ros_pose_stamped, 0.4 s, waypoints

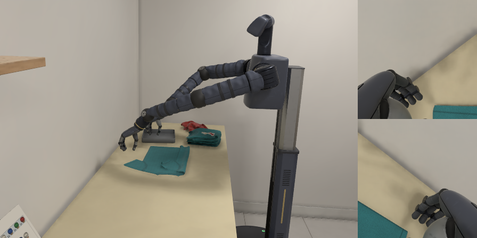R 654 -205 103, 0 0 -100, 100 -5 0, 32, tips 15 23 124, 21 70 125, 4 71 125, -12 71 122, -27 73 109. L 751 95 103, 0 0 -100, -100 5 0, 32, tips 15 -23 124, 21 -70 125, 4 -71 125, -12 -71 122, -28 -73 109. Base. Camera 391 1872 726, 5 -97 -24, -100 -6 3
right_pose: {position: {x: 0.6543, y: -0.2050, z: 0.1027}, orientation: {x: 0.724, y: 0.690, z: -0.001, w: 0.001}}
right_gripper: {position: 0.0323}
right_thumb: {thumb_x: 0.0150, thumb_y: 0.0230, thumb_z: 0.1243}
right_index: {index_x: 0.0214, index_y: 0.0700, index_z: 0.1249}
right_middle: {middle_x: 0.0039, middle_y: 0.0707, middle_z: 0.1248}
right_ring: {ring_x: -0.0125, ring_y: 0.0709, ring_z: 0.1219}
right_little: {little_x: -0.0273, little_y: 0.0725, little_z: 0.1091}
left_pose: {position: {x: 0.7509, y: 0.0951, z: 0.1026}, orientation: {x: -0.689, y: 0.725, z: -0.001, w: 0.001}}
left_gripper: {position: 0.0323}
left_thumb: {thumb_x: 0.0151, thumb_y: -0.0231, thumb_z: 0.1244}
left_index: {index_x: 0.0208, index_y: -0.0701, index_z: 0.1252}
left_middle: {middle_x: 0.0039, middle_y: -0.0707, middle_z: 0.1253}
left_ring: {ring_x: -0.0120, ring_y: -0.0708, ring_z: 0.1220}
left_little: {little_x: -0.0277, little_y: -0.0733, little_z: 0.1091}
base: {forward: 0.0000, left: 0.0000, turn_left: 0.000}

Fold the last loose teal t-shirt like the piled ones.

right_pose: {position: {x: 0.6548, y: -0.2048, z: 0.0258}, orientation: {x: 0.724, y: 0.690, z: -0.001, w: 0.001}}
right_gripper: {position: 0.0326}
right_thumb: {thumb_x: 0.0148, thumb_y: 0.0232, thumb_z: 0.1243}
right_index: {index_x: 0.0214, index_y: 0.0701, index_z: 0.1249}
right_middle: {middle_x: 0.0037, middle_y: 0.0712, middle_z: 0.1248}
right_ring: {ring_x: -0.0130, ring_y: 0.0714, ring_z: 0.1221}
right_little: {little_x: -0.0272, little_y: 0.0726, little_z: 0.1091}
left_pose: {position: {x: 0.7511, y: 0.0949, z: 0.0255}, orientation: {x: -0.689, y: 0.725, z: -0.001, w: 0.001}}
left_gripper: {position: 0.0324}
left_thumb: {thumb_x: 0.0149, thumb_y: -0.0232, thumb_z: 0.1248}
left_index: {index_x: 0.0207, index_y: -0.0705, index_z: 0.1258}
left_middle: {middle_x: 0.0039, middle_y: -0.0706, middle_z: 0.1253}
left_little: {little_x: -0.0276, little_y: -0.0734, little_z: 0.1090}
base: {forward: 0.0001, left: 0.0000, turn_left: 0.000}
